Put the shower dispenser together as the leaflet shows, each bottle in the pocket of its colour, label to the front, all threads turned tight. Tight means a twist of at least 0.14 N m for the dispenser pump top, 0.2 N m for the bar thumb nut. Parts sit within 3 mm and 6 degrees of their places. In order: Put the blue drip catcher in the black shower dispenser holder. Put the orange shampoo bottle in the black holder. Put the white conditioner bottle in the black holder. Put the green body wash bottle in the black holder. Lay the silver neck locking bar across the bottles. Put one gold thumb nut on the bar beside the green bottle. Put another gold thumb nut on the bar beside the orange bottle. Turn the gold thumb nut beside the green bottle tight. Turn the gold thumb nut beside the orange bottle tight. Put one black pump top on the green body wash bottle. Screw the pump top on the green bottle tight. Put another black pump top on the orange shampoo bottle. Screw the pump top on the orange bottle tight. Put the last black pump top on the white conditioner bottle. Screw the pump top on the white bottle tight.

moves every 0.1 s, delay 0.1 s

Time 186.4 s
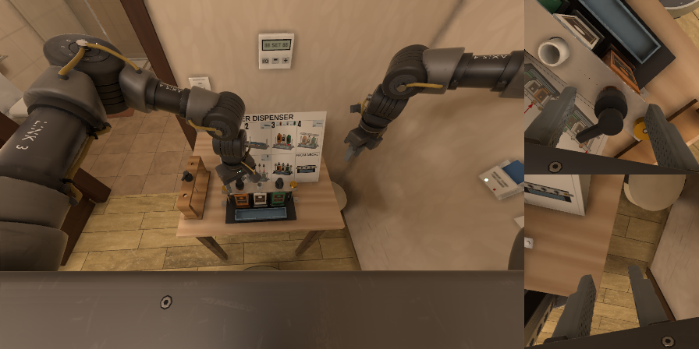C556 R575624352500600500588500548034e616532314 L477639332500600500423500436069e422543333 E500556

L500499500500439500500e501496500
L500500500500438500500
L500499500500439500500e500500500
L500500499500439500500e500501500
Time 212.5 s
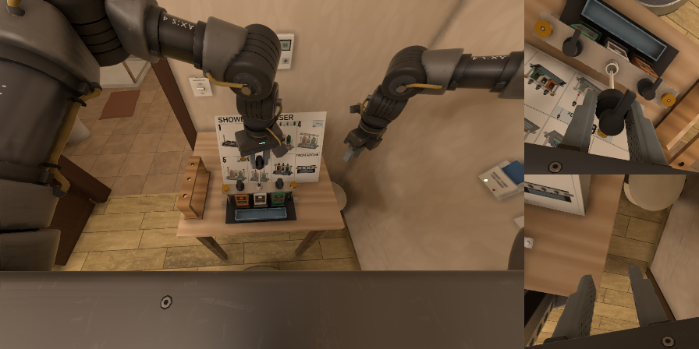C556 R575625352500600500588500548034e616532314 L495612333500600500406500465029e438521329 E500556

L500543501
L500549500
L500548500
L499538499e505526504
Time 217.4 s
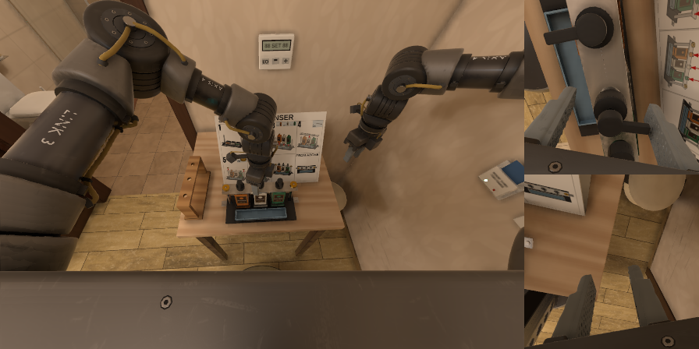C556 R575625352500600500588500548034e616532314 L495639333500600500514500599069e444535332 E500556

L500500500501440500500
L500500500500440500500
L500500499500439500500
L500499500500439500500
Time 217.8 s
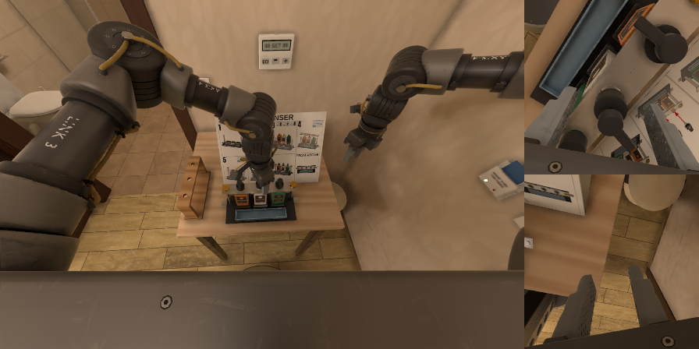C556 R575625352500600500588500548034e616532314 L495639334501600500446500584069e442540333 E500556

L500500499500439500500
L500500500500439500500e497509501
L499500499500439500500e503499499
L499499500500439501500
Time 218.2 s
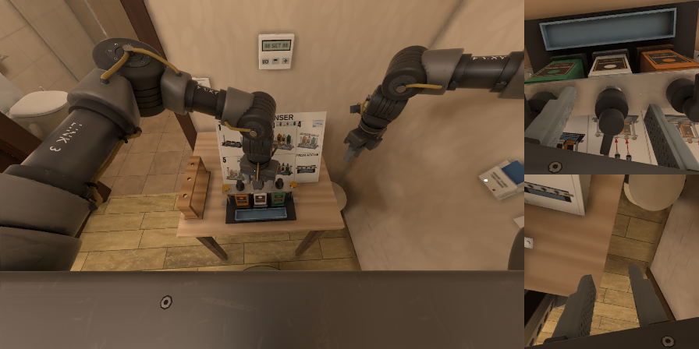C556 R575625352500600500588500548034e616532314 L495639333500600500402500518069e439545333 E500556

L500499500500440500500e500500500
L500500500500440500500e501500500
L500500500500440500500
L500500499500439500500e501499500
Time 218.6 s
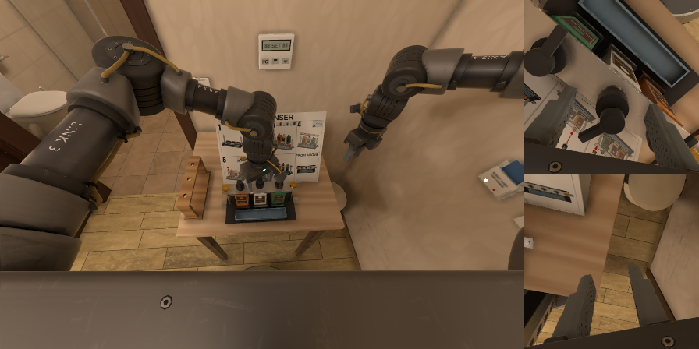C556 R575625352500600500588500548034e616532314 L495639334500600500419500441069e440544333 E500556

L500500499500439500500e501497500
L500499500500439500500e500496500
L500499500500439500500e500498500
L500500500500439500500
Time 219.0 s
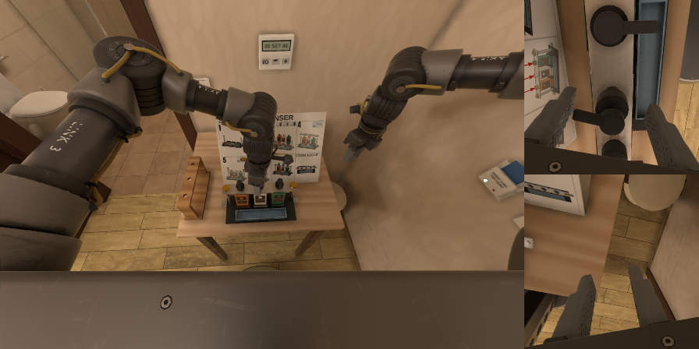C556 R575625352500600500588500548034e616532314 L495639333500600500500500400069e440544333 E500556

L500500500500440500500e501498500
L499500499500439500471e500500500
L500499500500439500500
L500500499500452499460
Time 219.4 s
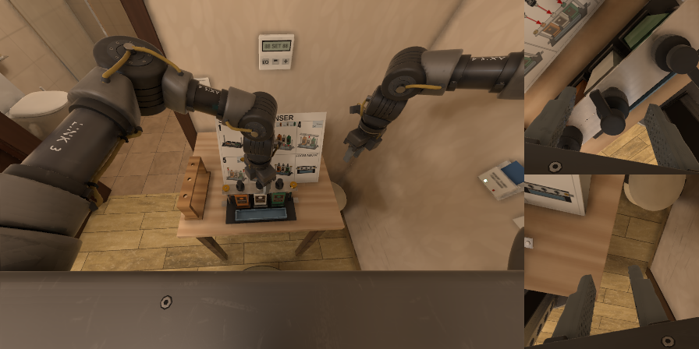C556 R575625352500600500588500548034e616532314 L495639333499600500565500424069e440544333 E500556

L500500500500473499460
L499500500500491500460
L500500500500499500465
hold
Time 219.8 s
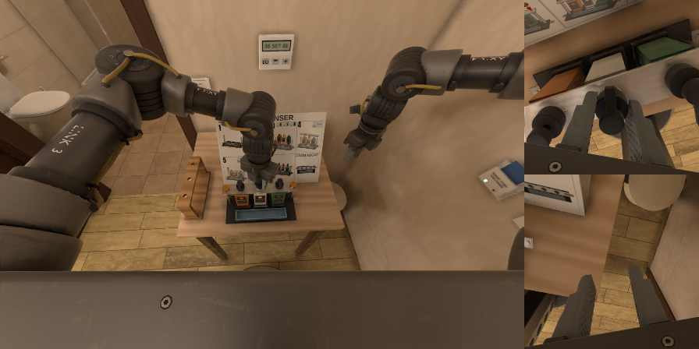C556 R575625352500600500588500548034e616532314 L495639333500600500587500451029e439547333 E500556

hold
L500500500500513500500e501494500
L500500500500535500500
L500500500500553500500
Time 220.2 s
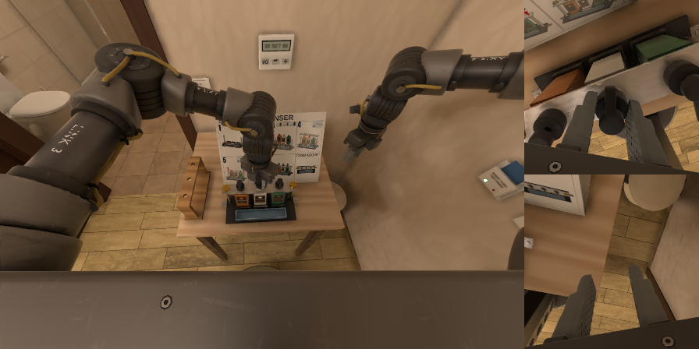C556 R575625352500600500588500548034e616532314 L495639333500600500581500441029e439546334 E500556

L500500500500560500500e507485498
L500500500500562500500
L499500500500562500500
L499500500500562500500
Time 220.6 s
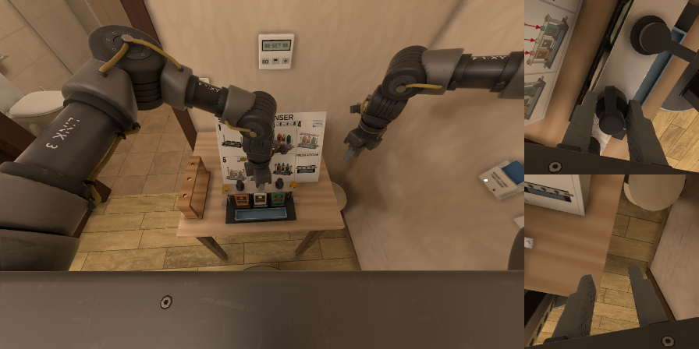C556 R575625352500600500588500548034e616532314 L495639333500600500514500401029e441541333 E500556

L500500500500562500500e509485497
L500500500500562500500
L500500500501562500500
L499500500501562500500
